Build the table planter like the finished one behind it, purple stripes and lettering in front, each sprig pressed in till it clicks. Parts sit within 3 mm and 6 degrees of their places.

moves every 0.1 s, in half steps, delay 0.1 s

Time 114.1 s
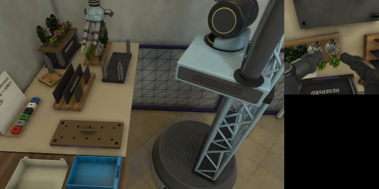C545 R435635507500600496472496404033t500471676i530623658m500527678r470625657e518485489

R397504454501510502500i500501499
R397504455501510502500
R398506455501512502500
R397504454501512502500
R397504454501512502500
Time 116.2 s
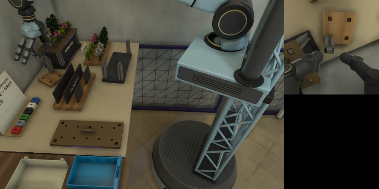C545 R363642476499600497447497415033t500471676i530625656m500527678r470625657e471532463

R506552504t500506500m500494500
R501538502t500509500m500496500
R500518500t500504500m500496500
Rt500504500m500496500
Rt500499500m500500501
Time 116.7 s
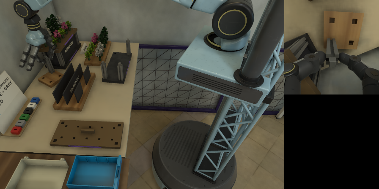C545 R364653477498600498447497415022t500477676i530625656m500523678r470625657e470536464

Rt500507498i500497503m500489496r500498502
Rt500513495i500493506m500481492r500494505
Rt500510496i500493506m500485494r500492506
R501490497t500511497i500492506m500485495r500492506
R501470493t500511496i500492506m500484494r500492506
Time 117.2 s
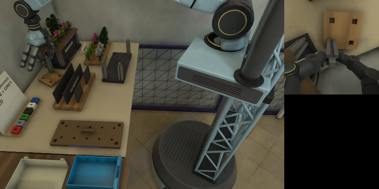C545 R365652477498600498447497415018t500479675i530620661m500520677r470619662e470536464

R517452488i500492506r500492505
R546442486500496500500t500511496i500492505m500483493r500492505
R574442500500490500500i500492505r500492505
R589448524500488500500t500513495i500492505m500480492r500492505
R593456547497488499500t500515494i500492505m500477490r500492505
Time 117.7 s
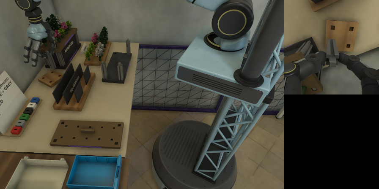C545 R373641474498600498450497413018t500479675i530608670m500520677r470608669e477519465

R591462558497488499500t500517493i500492504m500474488r500492504
R592464565499488498500t500519492i500495502m500471487r500493503
R591466563499488498500t500520492i500497501m500470486r500495502
R591466563499488498500i500496502r500496502
R592466565499488498500t500519492r500498501
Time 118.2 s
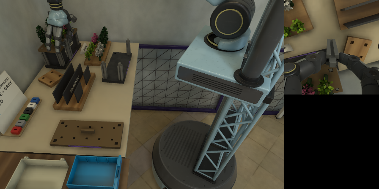C545 R397631488497600497460496408017t500480675i530598675m500520677r470597675e495498475

R591466563501488497500
R591466563501488497500
R590466561499488498500
R591466563499488498500e565460519
R591468563499488498500e566462515
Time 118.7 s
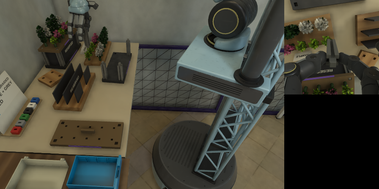C545 R422622505498600497471497404017t500480675i530595677m500520677r470595676e514485483

R588468562499486498500
R589476564499486498500
R592494565499488498500
R581526556499490498500
R560564542499492498500
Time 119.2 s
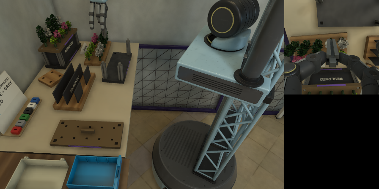C545 R446616522499600497483496402017t500480675i530595677m500520677r470595676e532476488

R536594528
R516608512502498499500m500471487
R505600502
R500582500
R500554500
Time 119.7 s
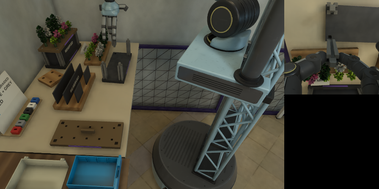C545 R456638528500600496487496401017t500480675i530595677m500520677r470595676e529485498

R500524500
hold
hold
hold
R499504503500498500500
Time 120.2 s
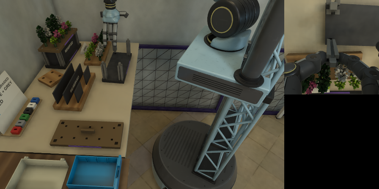C545 R456646528499600497487497401017t500480675i530595677m500520677r470595676e526489500

R498510505498496501500
R500514504
R501512502
R500512500
R500512500
